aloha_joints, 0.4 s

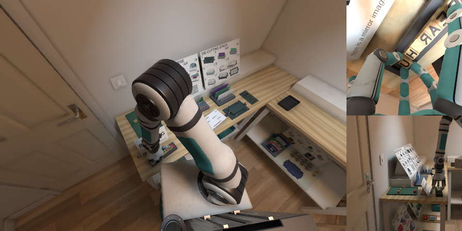R joints -49 34 137 0 9 -143, 278 252 863, 0 0 -100, -98 -20 0, 20, tips 0 -19 147, 101 -33 139, 12 16 146, -9 14 146, -106 -35 135. Torso joints 768. Base. Camera 12 180 1703, 56 -8 -82, -13 -99 0
[-0.855, 0.587, 2.393, 0.005, 0.161, -2.492, 0.13, 0.000, -0.019, 0.147, 0.101, -0.033, 0.139, 0.012, 0.016, 0.146, -0.009, 0.014, 0.146, -0.106, -0.035, 0.135, 0.768, 0.000, 0.000, 0.000]

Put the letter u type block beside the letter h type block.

[-0.845, 0.610, 2.388, 0.004, 0.144, -2.502, 0.04, 0.000, -0.015, 0.145, 0.101, -0.033, 0.138, 0.009, 0.011, 0.144, -0.009, 0.013, 0.146, -0.107, -0.035, 0.134, 0.768, 0.000, 0.000, 0.000]
